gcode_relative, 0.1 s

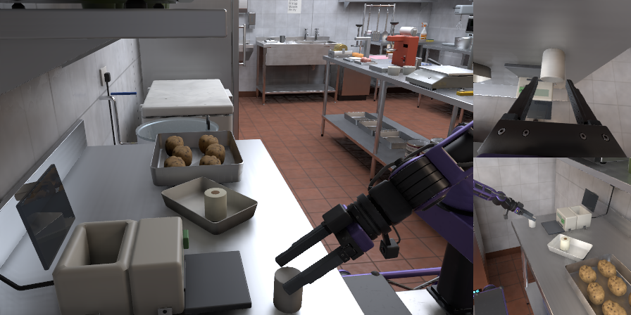R 569 300 64, 79 -4 -62, 5 100 0, 58. Camera 716 796 459, -12 -93 -36, -99 13 0

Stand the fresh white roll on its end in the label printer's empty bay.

G91 G1 X0.0 Y0.0 Z0.0 A0.0 B0.0 C0.0 S36.1
